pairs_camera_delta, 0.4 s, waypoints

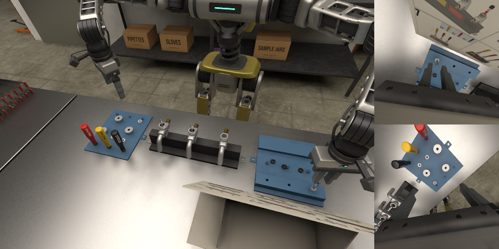R -267 -136 759, 8 68 73, -61 -54 57, 110. L 375 151 573, 7 68 73, -99 -3 13, 22. Base. Camera 1498, -8 -68 -73

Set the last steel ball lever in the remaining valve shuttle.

R: position x=+0 y=+0 z=+0 rotation rx=-0.1 ry=+0.0 rz=-0.1 | L: position x=+2 y=+22 z=+25 rotation rx=+0.1 ry=+0.3 rz=+0.3 | base forward=+0 left=+0 turn_left=+0.0
